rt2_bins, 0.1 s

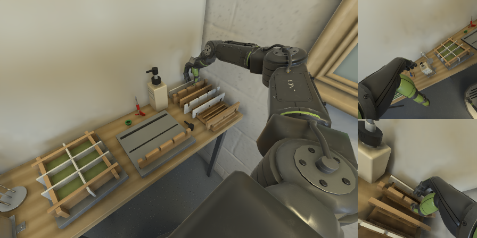R 572 -563 863, 0 1 -100, 100 -5 0, 26, tips 15 26 124, 24 67 126, 6 68 126, -10 40 66, -21 39 60. L 250 259 1176, 0 0 -100, -100 0 0, 96, tips 15 12 123, 21 -106 124, 4 -106 125, -13 -107 122, -28 -104 102. Base. Head -41 47. Camera 81 -53 1338, 51 -45 -73, -66 -75 0

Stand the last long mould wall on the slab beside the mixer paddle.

0 128 128 128 128 128 128 185 128 128 128 128 128 128 128 128 128 128 128 128 128 128 128 128 128 128 128 128 128 0 128 128 128 128 128 128 128 128 128 128 128 128 128 128 128 128 128 128 128 128
